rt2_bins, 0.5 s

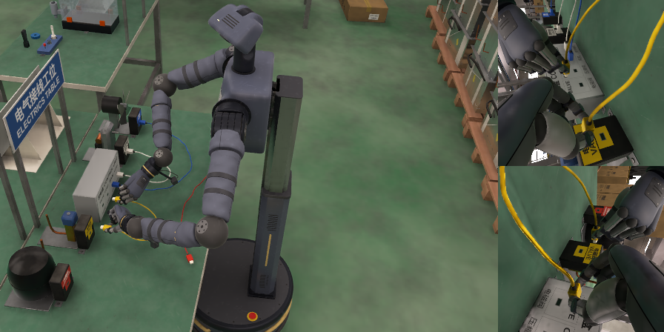R 463 163 97, 77 -2 -64, 2 100 -1, 6, tips 15 32 124, 16 61 125, 7 45 63, -10 42 56, -22 42 51. L 466 305 96, 77 -1 -64, 2 100 0, 6, tips 15 -31 124, 18 -60 126, 7 -45 63, -10 -43 56, -22 -42 51. Base. Camera -22 1491 1481, 1 -75 -66, -99 -8 7

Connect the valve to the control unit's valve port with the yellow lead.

0 135 129 117 131 130 130 255 128 128 128 128 128 128 128 128 128 128 128 128 128 128 128 136 127 117 122 128 129 255 128 128 128 128 128 128 128 128 128 128 128 128 128 128 128 128 128 128
